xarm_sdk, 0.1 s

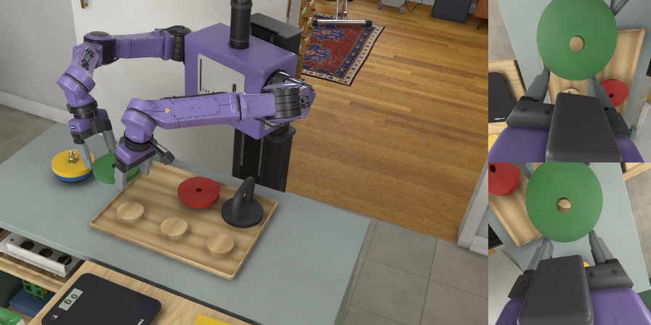R 584 -4 147, -1 33 -94, 100 6 1, 72. L 578 121 148, 1 -24 -97, -100 -6 0, 73. Base. Camera 1249 1037 1040, -62 -51 -60, -67 74 6
right.set_servo_cartesian([583.8, -4.3, 146.8, 179.4, -19.1, 93.7])
right.set_gripper_position(650)
left.set_servo_cartesian([578.0, 120.8, 148.0, 179.8, -13.6, -86.3])
left.set_gripper_position(661)
base.move(0.0, 0.0, 0.0)

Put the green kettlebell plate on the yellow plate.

right.set_servo_cartesian([583.4, -62.6, 152.5, 179.7, -20.9, 93.5])
right.set_gripper_position(625)
left.set_servo_cartesian([577.6, 45.8, 153.5, 179.9, -18.6, -86.8])
left.set_gripper_position(630)
